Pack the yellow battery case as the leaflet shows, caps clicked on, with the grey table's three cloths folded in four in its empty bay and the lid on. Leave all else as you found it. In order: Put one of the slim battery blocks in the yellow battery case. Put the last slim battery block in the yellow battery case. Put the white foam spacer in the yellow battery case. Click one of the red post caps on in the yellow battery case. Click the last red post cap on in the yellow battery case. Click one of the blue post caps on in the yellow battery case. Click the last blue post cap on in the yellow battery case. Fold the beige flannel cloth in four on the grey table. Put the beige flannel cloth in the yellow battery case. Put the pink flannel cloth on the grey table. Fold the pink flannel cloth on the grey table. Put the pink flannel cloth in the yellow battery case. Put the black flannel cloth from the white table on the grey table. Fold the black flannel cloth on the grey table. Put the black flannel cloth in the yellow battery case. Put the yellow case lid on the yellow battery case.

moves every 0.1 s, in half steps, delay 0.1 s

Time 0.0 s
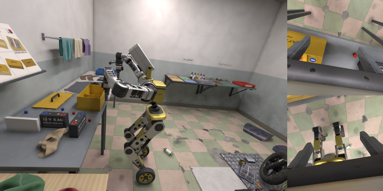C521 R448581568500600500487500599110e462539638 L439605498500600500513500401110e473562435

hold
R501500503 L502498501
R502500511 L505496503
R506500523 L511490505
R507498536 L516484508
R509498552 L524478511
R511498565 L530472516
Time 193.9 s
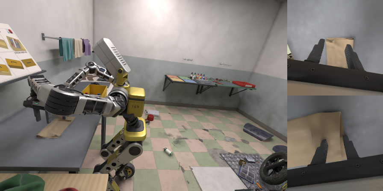C521 R372641465500600496494504600035e397553526 L382607398500600500401500513049e437550351

R501508496
R501508496500500500495
R501508496
R502508497498500499495
R502508497
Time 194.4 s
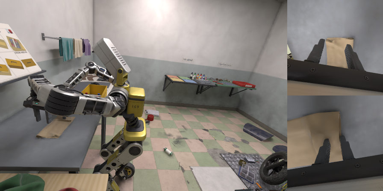C521 R372641464500600496495504600020e397553525 L382607398500600500401500513049e437550351

R502508497498500499494
R502508494
R502508494500498500495
hold
R502508497498500499495
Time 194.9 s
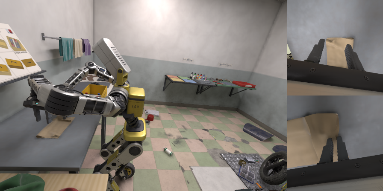C521 R372641463500600496494504600010e397553525 L382607398500600500401500513049e437550351

R502508497498500499495
R501510498501500498500
hold
hold
R500508500
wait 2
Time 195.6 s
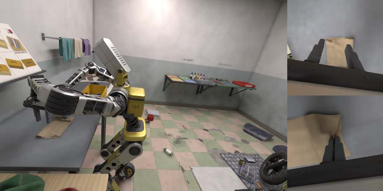C521 R372641463500600495494505600002e397553524 L382607398500600500401500513049e437550351

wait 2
R500506500
R500502500
R501496498
R499490497502500501500
R501482496504500501500
R501476496
R501474496503500499500
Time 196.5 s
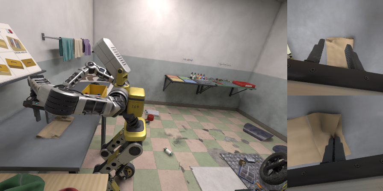C521 R372640462500600497494503600002e397552523 L382607398500600500401500513049e437550351

R499476497
R499480497502500501500
R499484497502500501500
R501490498503500499500
R500494500
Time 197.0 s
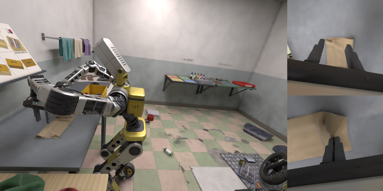C521 R372633461500600499494501600002e398550523 L382607398500600500401500513049e437550351

Re503492495
hold
hold
hold
R500502500
R501504498
